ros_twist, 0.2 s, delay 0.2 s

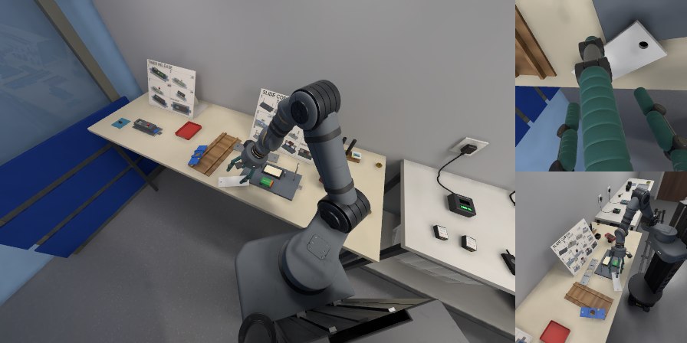R 514 131 82, 23 45 -86, -21 -85 -49, 83. Base. Head -13 54. Camera 12 153 759, 58 -14 -80, -23 -97 0

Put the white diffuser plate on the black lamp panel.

twist: {linear: {x: 0.001, y: 0.045, z: -0.004}, angular: {x: -0.01, y: 0.00, z: 0.10}}
gripper: {position: 0.083}
cmd_vel: {linear: {x: 0.000, y: 0.000}, angular: {z: 0.00}}
head: {pan: 0.00, tilt: 0.00}
